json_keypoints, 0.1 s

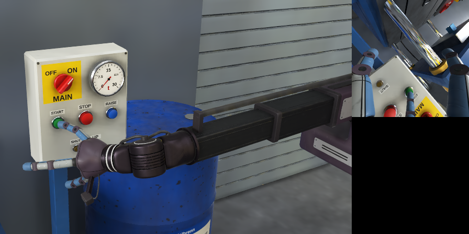R 183 994 1164, 82 51 -27, 5 40 91, 142, tips 0 -82 147, 71 41 147, -71 41 147. Camera -780 1325 1698, 76 -52 -39, -54 -84 5
{"arm": {"points": [84.9, 933.0, 1196.0, 179.0, 961.7, 1089.7, 186.9, 1026.8, 1238.0], "thumb": [0.0, -81.9, 146.7], "index": [70.7, 40.8, 146.7], "middle": [-71.2, 41.2, 146.6]}}

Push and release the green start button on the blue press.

{"arm": {"points": [82.0, 908.1, 1196.6, 169.3, 951.5, 1089.5, 167.4, 1017.7, 1237.5], "thumb": [0.0, -81.8, 146.7], "middle": [-73.5, 42.2, 145.3]}}
